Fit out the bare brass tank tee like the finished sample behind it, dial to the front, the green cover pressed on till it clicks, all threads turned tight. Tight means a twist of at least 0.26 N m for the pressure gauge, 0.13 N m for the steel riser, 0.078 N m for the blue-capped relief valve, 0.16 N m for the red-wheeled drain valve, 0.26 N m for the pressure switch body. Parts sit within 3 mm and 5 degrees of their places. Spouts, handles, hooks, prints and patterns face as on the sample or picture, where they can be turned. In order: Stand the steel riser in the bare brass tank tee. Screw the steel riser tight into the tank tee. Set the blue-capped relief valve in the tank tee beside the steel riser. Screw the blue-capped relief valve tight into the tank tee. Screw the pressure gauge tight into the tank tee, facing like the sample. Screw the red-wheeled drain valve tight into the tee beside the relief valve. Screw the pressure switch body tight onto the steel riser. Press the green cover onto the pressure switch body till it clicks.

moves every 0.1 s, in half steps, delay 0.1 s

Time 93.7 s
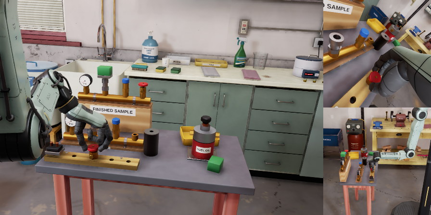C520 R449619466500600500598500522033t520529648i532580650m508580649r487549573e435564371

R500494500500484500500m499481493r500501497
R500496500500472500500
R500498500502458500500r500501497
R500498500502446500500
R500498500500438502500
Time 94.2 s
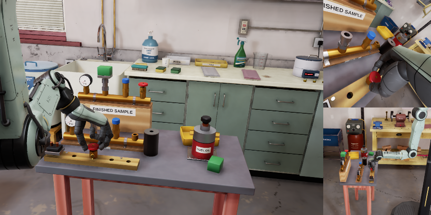C520 R449618466501600500586500551033t520529648i532580650m508581650r487550568e437565362

R500498500500434502500m499481492r499502499
R500500500502438500500
R500500500502442500500
R498498500502444502500
R498498500502446502500
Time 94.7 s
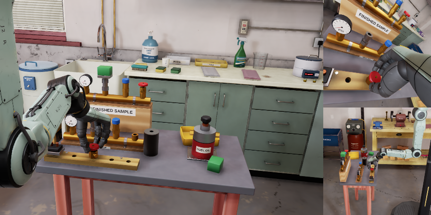C520 R449618466500600500544500590033t520529648i532580650m508581650r486552567e438565351

R500498500500450500500
R500498500500450500500
R500498500500450500500
R500500500500448500500
R500500500500448502500
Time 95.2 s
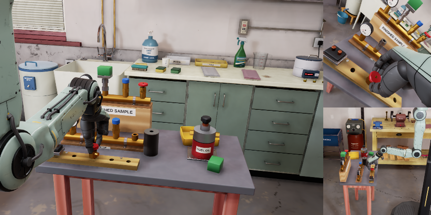C520 R449618466501600500496500600033t520529648i532580650m508581650r486552567e437565352

R500500500500456502500
R500502498500476500500
R500504498
hold
R500500500
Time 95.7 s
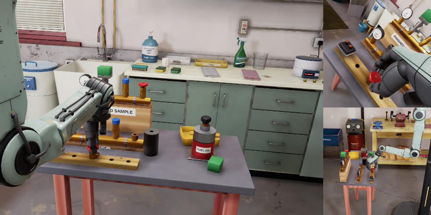C520 R449619466500600500476500597033t520529648i532580650m508581650r486552567e438565355

hold
hold
R500500500t503524494i497487497m500488496
Rt500504499i499498499m500498499
Rt500499500i500501500m500501500
hold
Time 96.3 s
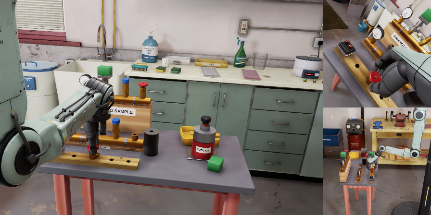C520 R449619466500600500476500597035t520527649i531581650m508581650r486552567e438565355

Ri500501500m500501500
R500500500500504500500t500500499i500501500m500501500
R500500500500518500500t500497500i500504500m500504500
R500500500500532500500t500494500i500508500m500509500r500498505
R500500500500542500500t500493500i499508500r500499506
